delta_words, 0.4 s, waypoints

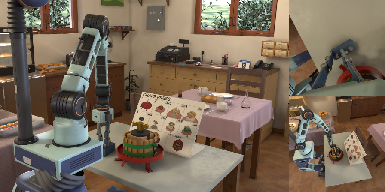R -204 608 1509, 0 100 1, 64 0 77, 30. Base. Camera 674, 0 23 97, 100 -1 0

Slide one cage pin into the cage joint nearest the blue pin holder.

R right 0 close 30 B500500500
